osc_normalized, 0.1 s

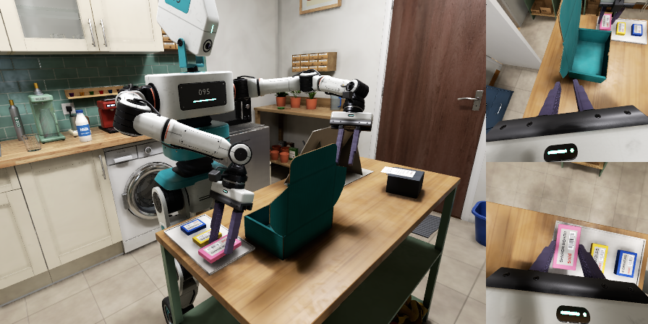R 539 -200 40, 5 -34 -94, -99 -13 -1, 57. L 613 241 200, 24 -53 -82, -91 -41 0, 32. Base. Camera 1118 -525 504, -77 55 -32, 59 80 -4

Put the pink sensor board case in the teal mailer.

[0.022, 0.035, 0.098, 0.005, -0.001, 0.213, 0.18, 0.000, 0.000, 0.000, 0.000, 0.000, 0.000, 0.50, 0.000, 0.000, 0.000]
